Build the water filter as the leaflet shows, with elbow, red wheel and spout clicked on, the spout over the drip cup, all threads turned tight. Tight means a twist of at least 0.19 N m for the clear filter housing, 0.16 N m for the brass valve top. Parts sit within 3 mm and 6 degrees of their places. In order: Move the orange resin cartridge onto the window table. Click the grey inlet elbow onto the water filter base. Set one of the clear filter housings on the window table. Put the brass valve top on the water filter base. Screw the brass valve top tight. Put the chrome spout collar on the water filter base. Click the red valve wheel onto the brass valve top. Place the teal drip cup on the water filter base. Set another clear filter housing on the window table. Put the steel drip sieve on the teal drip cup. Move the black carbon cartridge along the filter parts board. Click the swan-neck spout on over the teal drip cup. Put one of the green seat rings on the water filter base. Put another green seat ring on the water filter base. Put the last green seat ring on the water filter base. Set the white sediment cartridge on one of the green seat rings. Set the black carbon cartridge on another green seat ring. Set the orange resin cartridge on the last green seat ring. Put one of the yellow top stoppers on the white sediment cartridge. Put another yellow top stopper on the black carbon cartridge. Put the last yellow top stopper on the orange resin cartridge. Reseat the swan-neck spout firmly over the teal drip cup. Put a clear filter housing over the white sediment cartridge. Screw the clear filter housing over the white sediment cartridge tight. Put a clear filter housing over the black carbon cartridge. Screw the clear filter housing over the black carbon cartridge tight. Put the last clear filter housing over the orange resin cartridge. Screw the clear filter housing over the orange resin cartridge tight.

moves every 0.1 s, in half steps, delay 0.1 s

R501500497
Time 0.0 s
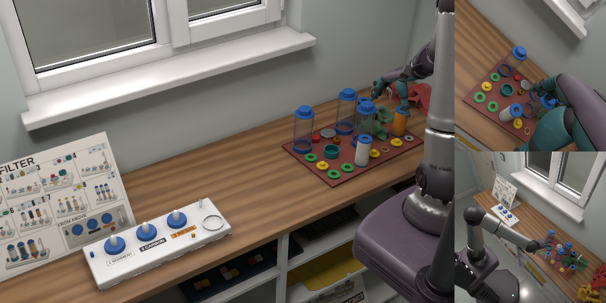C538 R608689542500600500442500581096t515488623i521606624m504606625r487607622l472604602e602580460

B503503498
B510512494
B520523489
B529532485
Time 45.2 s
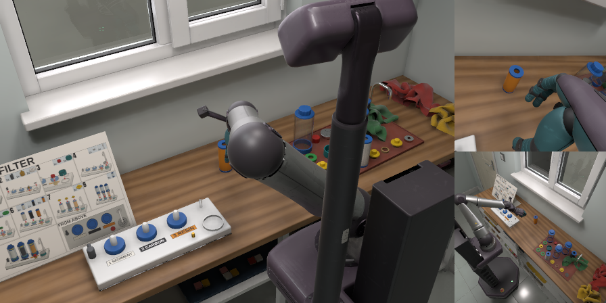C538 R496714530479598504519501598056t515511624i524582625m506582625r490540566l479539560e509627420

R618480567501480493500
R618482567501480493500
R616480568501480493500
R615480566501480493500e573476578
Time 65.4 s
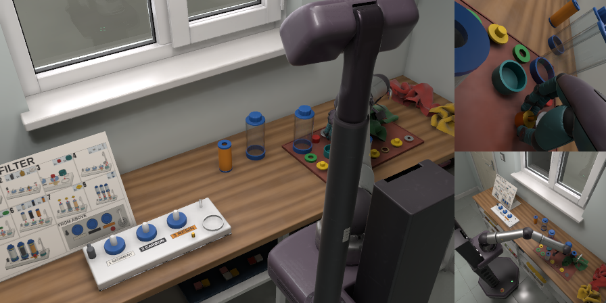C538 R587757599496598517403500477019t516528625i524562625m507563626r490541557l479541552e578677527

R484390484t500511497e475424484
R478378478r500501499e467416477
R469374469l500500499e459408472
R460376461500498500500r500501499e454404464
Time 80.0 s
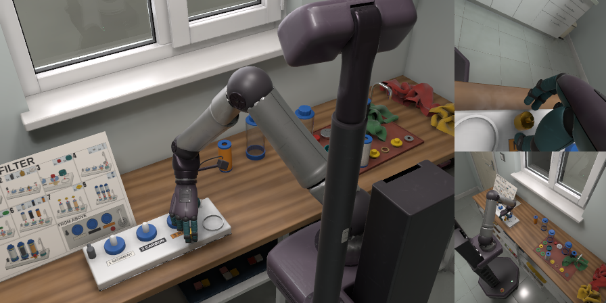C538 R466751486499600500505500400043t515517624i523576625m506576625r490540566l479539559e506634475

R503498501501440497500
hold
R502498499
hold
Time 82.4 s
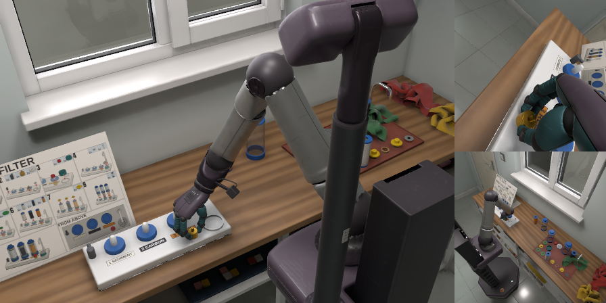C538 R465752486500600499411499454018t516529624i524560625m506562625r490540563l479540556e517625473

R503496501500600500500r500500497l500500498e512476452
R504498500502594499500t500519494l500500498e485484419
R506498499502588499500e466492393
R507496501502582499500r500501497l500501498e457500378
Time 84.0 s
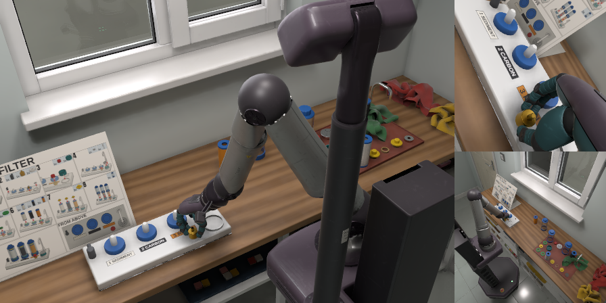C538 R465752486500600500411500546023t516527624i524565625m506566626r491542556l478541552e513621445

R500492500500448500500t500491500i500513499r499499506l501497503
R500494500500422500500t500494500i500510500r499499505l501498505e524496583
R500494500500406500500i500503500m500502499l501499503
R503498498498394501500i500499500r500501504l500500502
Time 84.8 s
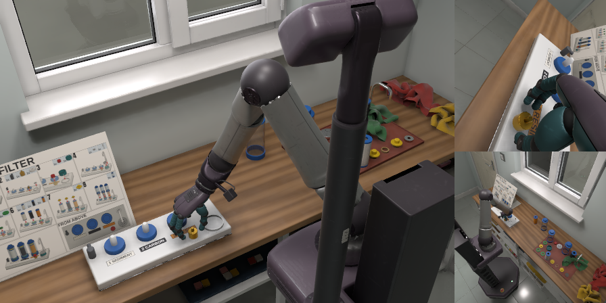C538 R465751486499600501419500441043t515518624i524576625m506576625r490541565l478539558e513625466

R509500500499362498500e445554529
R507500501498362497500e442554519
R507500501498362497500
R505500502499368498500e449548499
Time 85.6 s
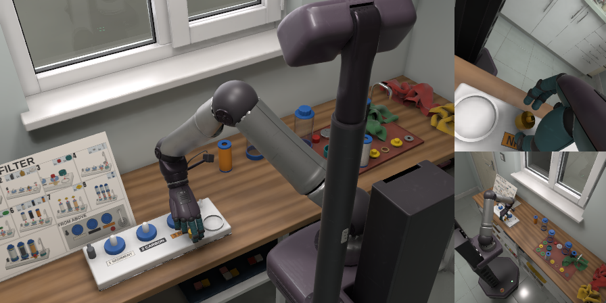C538 R466751486500600500539500408043t515518624i524576625m506576625r490540566l479539559e499638469

hold
hold
R503500501t500502500i500498500m500498500
R503502501t500504500i500496500m500496500
Rt500504500i500496500
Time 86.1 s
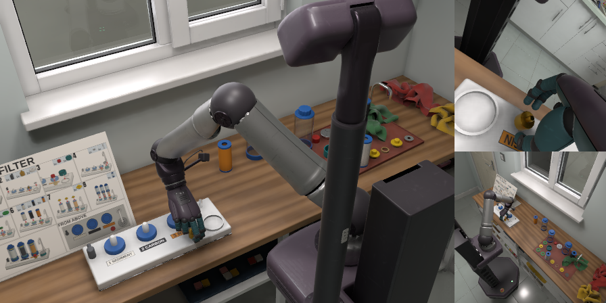C538 R466751486500600500544500410042t515518624i524575625m506576625r490540566l479539559e498639469

R503502498t500504500i500496500m500496500
R503502498t500503500i500496500m500496500
R503502498t500503500i500496500m500496500
R502502499t500503500i500496500m500496500
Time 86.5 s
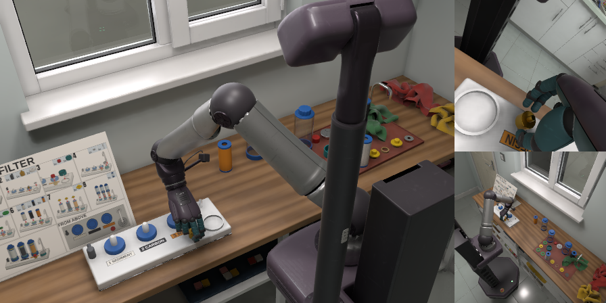C538 R466752486500600500544500410033t515523624i524570625m506571625r490540566l479539559e498639469

R502502499500504500500t500504500i500496500m500496500
R502502499500530500500i500496500m500496500
R502500499500560500500t499504500i500496500m500496500e516486507
R503498498500596500500t499499500i500496500m500496500
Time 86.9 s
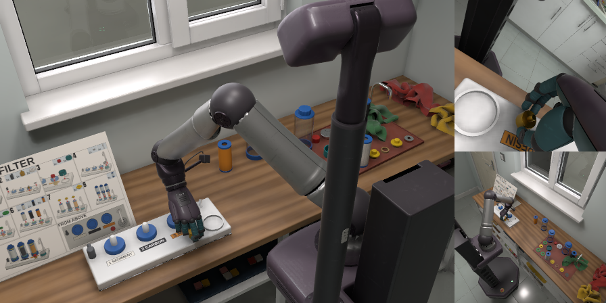C538 R466752486500600500540500408024t516526624i524565625m506566625r490540566l479539559e498639469

R503498498501622502500i500496500m500496500e541462504
R502498499501638502500i500496500m500501500
R500498500501644502500t501502500i499500500m500499500e553448489
R501498502500644500500t501510498i499497499m500496498r500500499l500500499
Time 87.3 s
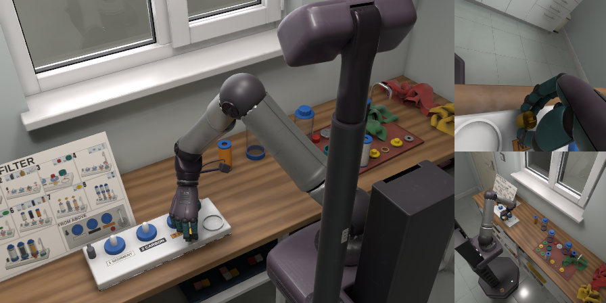C538 R466752486500600500477500403022t514525624i524561625m506563625r490540566l479539559e504633470

R503498501500642500500t502517496i498494498m500492497r500500497l500500497e551448472
R503498501500634500500t502521494i498491497m499490496
R503496501501624502500t502519494r500500497
R503496501501616502500t502519494i499490496m499490496r500500497l501501498e525470450
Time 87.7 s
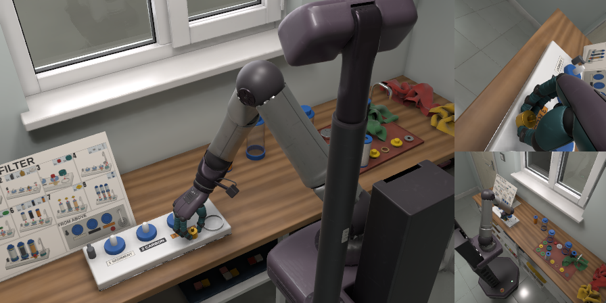C538 R465753486500600499412500453018t515528624i523561625m506563625r490540563l479539557e513625467

R504496500502608499500t502520494i499490497l501501498e502482421
R504496500502602499500r500500497l501501498
R504496500500594500500r500500497l500500498
R504498500500584500500e468512378
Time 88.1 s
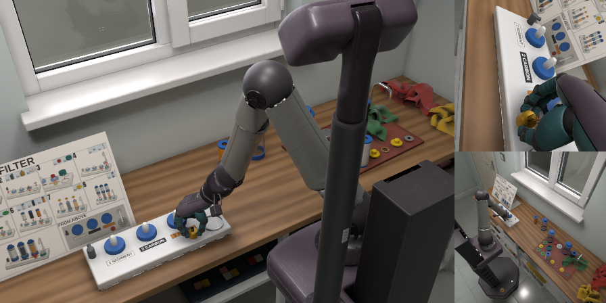C538 R465753486500600500401500517017t514529624i524560625m505562625r490540561l479540555e515621456

R504496500500562500500r500501497l500500498
R504496500503536501500
hold
Rt503517495i497489496r499501499l500501499
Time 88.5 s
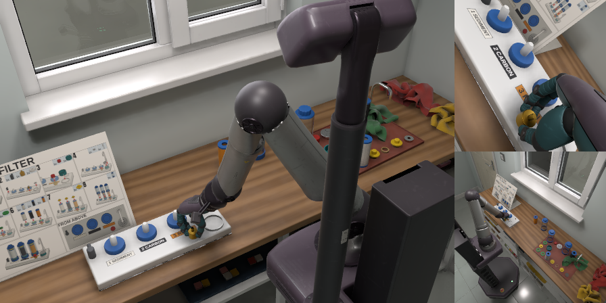C538 R465753486500600499416500554017t514530624i525561626m505563625r490541557l479540552e511623439

hold
hold
R503496501t501512496i498491497m500493497
Rt500504499i500497499m500498499e499500494
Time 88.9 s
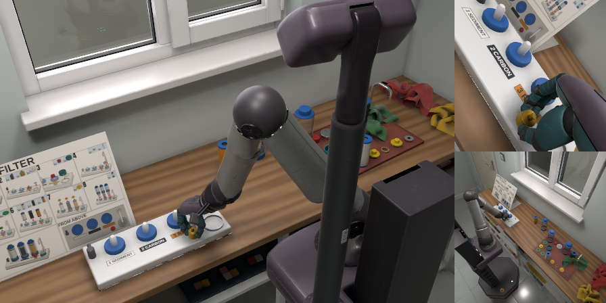C538 R465753486499600500417500556017t515530624i524562626m505563625r490542557l478541551e510623437

R503494501t500499500i500501500m500501500
R503492501499494498500t500497500i500503500m500503500e501498497
R500492500498474497500t500495500i500506500m500505500r500500501l500499501e513488536
R498492501497450495500t500487500i500514499m500512499r501498503l500500503
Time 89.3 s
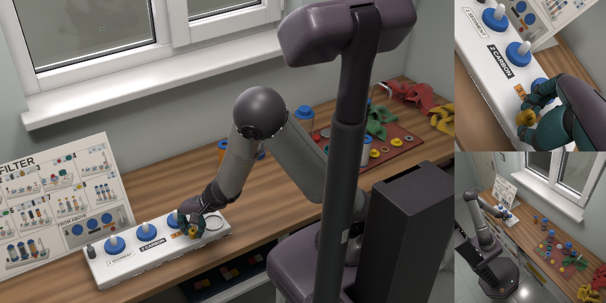C538 R466752486500600500417500556022t515528624i525565626m505565626r490542557l478541551e510623437

R498494501497436490500t500491500i499513499m501512499r500499506l500499503
R497496499495430487500i499507499m501507500r500499504l501499506
R497496499496432484500i499500500m501501500r500500503
R497496499497428483500r500500502l501499504
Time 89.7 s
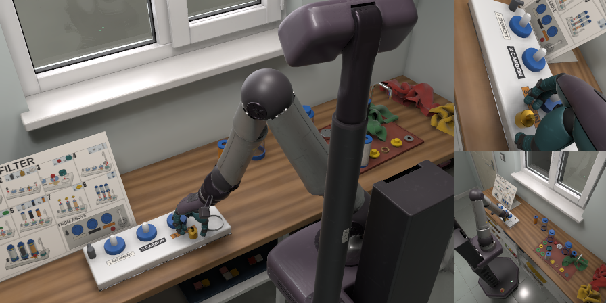C538 R465751486506600499404506526044t515518624i524578625m506577625r490540561l478540555e515620451

R501498497500410484500m500499500r500500502l500500502
R504500495501392486500r500500502
R507500496501380490500r500500502l500500501
R510500497502376495500r500500502
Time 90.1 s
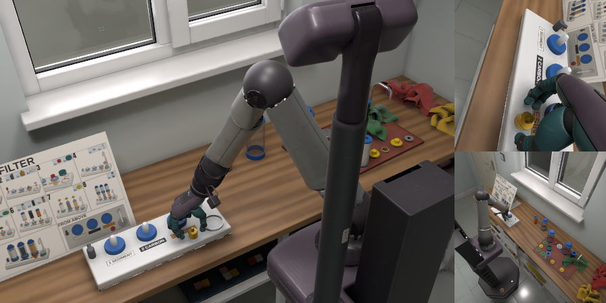C538 R464751486514599504404515476043t515518624i523576625m506576625r490540564l478539559e515622459

R510500497501374497500
R508500498499382498500e467530523
R506498499499400498500e469526515
R506498499497426499500
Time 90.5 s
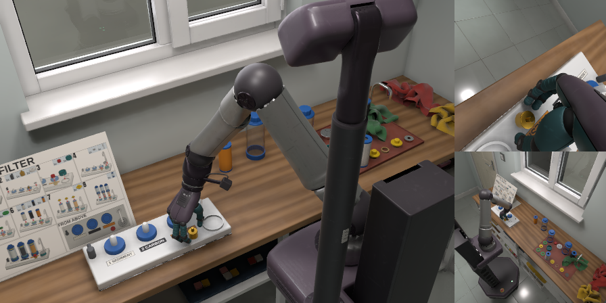C538 R465751486510598515445518418043t515518624i523576625m506576625r490540566l479539560e510626464

R504498500498456501500
hold
hold
hold
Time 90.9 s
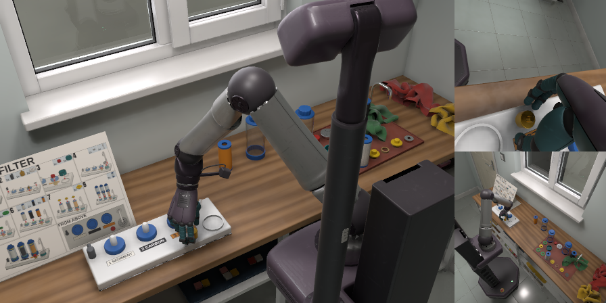C538 R466751486504599517475517405043t515518624i523576625m506576625r490540566l479539560e508628466

R502500499t500502500i500498500m500498500
Rt500505500i500495500m500496500
R502502499m500496500
R502502499t500504500i500495500m500496500
R502502499t500503500i500495500m500496500
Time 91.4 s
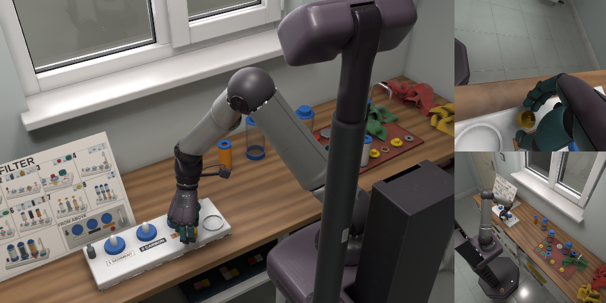C538 R466752486504599516475517405034t515522624i523571625m506572625r490540566l479539560e507629466

R502502499t500503500i500495500m500496500
R503502498t500503500i500495500m500496500
R503502498500506500500t500504500i500495500m500496500
R502502499500530500500t500504500i500495500m500496500
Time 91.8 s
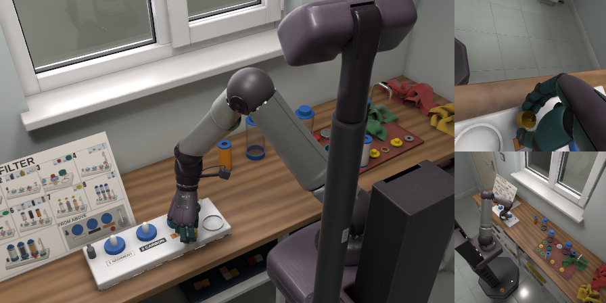C538 R465752486504599516475517405026t515525624i523565625m506567625r490540566l479539560e507629466

R500500500500560500500t500504500i500495500m500496500e510488490
R498498501500594500500t500499500i500499500m500496500
R498498501502620499500t500501500i500499500m501500500
R497498504502636499500t501509498i499496499m500497499r500500499l500500499e531470469
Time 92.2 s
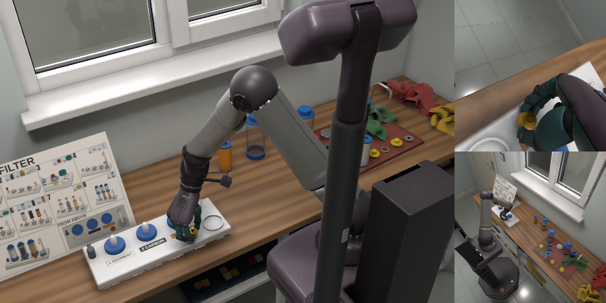C538 R465752485511599513441517421022t514525625i524562626m506564625r490540566l479539560e509627465

R501498506500640500500t502518495i499492497m500494497r500500497l501500497
R501498506501642502500t503521493i499490496m499491496e526474456
R503498505501638502500t503520494m499491496r500500497
R503498505503618501500t503520494i498490497m499490496r500500497l501500497
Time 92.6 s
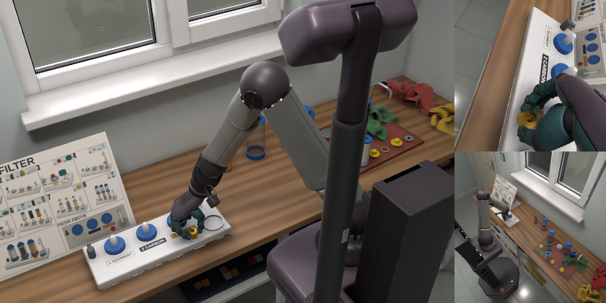C538 R465753486517598501402517490019t515528624i524561625m506564625r490540563l479539557e514622460

R505498504502592499500
R504498503502556499500t502517495i498491497m500492497r500500497
Rt501513497i498492498m500493498r500501497l500500498
Rl500500498
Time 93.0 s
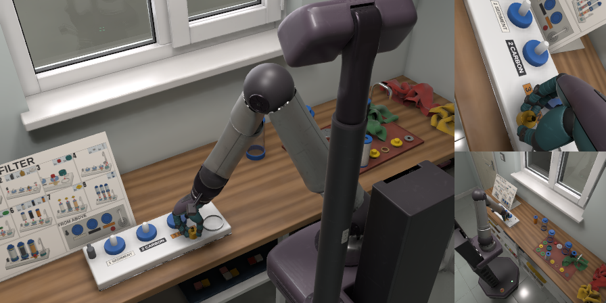C538 R465753486516598492410518539019t515528624i524561625m506564625r490540560l479539555e515620453

Rr500501498l500501498
Rt501516496i498491497m500492497r500501498
Rt501518494i498490496m500491496l500501499
R504498500t501509498i499495499m500496499
Rt500499500i500500501m499500500r500499501l500499501
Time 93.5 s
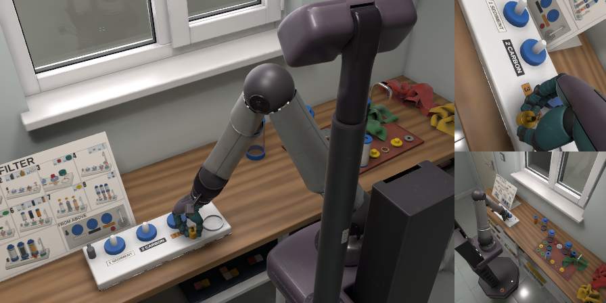C538 R465753486516598492411517541020t515528624i524562625m507564625r490541557l479540552e515620453

R504496500t500497500i500502500m500502500l500499501
R504496500t500496500i500504500m500504500
R503496498501484502500t500490500i500513499m500510500r500500502l500500502
R503494498501458506500t500492500i500515499m500510500r500500502e508498523
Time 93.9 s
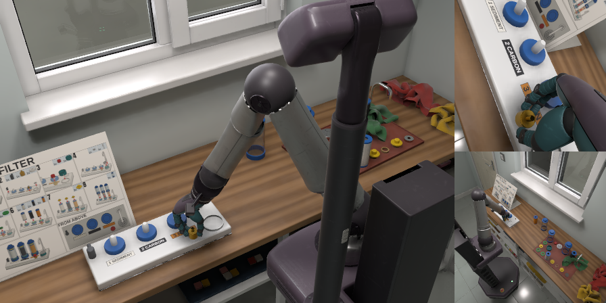C538 R465752486516598493410517541027t515525624i524566626m506567626r491540558l478539553e516620452

R505494497502432512500i500511499r499501504l500501504
R505494497502412520500i500503500m500502500r500500504l500500503
R505496497500402525500i500498500l500500503
R503496498498388524500r500500502
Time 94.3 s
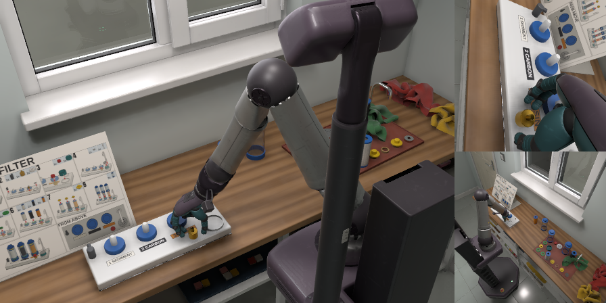C538 R465751486510599499401510503044t515518624i524578625m506576626r490541563l478540557e517620458

R504498500495376519500r500500502l500500502e470536558
R506500499494366510500
R509500500497364502500r500500502l501500501
R509500500499362498500e446552530
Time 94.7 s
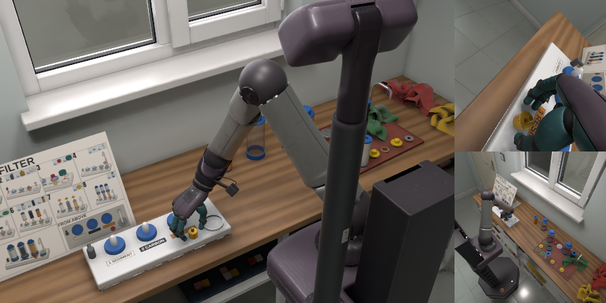C538 R465751486499600501424500435043t515517624i524576625m506576626r490541565l478540559e513625467

R510500501499364498500e444552518
R508500502498380497500e448548509
R505500502498404497500
R503498501501438497500
